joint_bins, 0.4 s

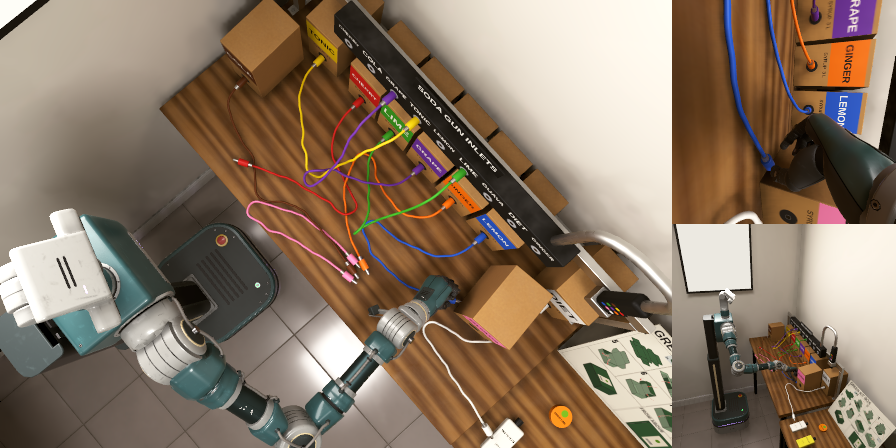R joints 7 62 -14 92 36 -32 -28, 577 -485 33, 41 -58 -70, 82 58 0, 16, tips 15 25 125, 15 69 125, 6 44 74, -10 40 66, -22 39 60. Torso joints 730. Base. Camera 390 -239 1338, 6 6 -100, 77 -63 1

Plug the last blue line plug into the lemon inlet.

128 131 120 117 142 145 115 44 128 128 128 128 128 128 128 128 128 128 128 128 128 128 128 128 128 128 128
